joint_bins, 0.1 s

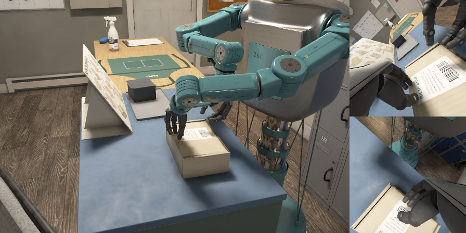R joints 84 0 -87 87 73 -94 -71, 441 34 976, 64 -25 -73, -67 29 -68, 23, tips 15 28 124, 21 66 125, 4 67 125. L joints 77 6 -68 39 100 -75 -75, 568 29 938, -1 -2 -100, 15 99 -2, 24, tips 18 -30 123, 21 -68 125, 4 -68 125. Torso joints 341. Base. Camera 1042 739 1430, -49 -75 -45, -83 55 0

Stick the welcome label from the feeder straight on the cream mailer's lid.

128 134 134 131 136 124 131 62 128 128 128 128 128 128 128 128 128 128 128 128 128 128 128 128 75 128 128 128 128 128 128 128 128 128 128 128 128 128
